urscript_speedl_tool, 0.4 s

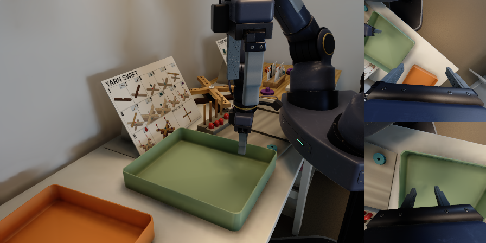R 171 446 766, 0 100 0, -28 0 -96, 48. L 85 136 425, 0 100 0, 4 0 -100, 110. Base. Camera 540, -1 42 91, 100 3 0

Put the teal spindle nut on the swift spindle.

speedl(in_tool([0.001, -0.001, 0.000, 0.00, 0.00, 0.00]), a=5) # right
rq_move(145) # right
speedl(in_tool([0.001, -0.002, -0.001, 0.00, 0.00, 0.00]), a=5) # left
rq_move(0) # left
set_base([-0.190, -0.199, 0.173])
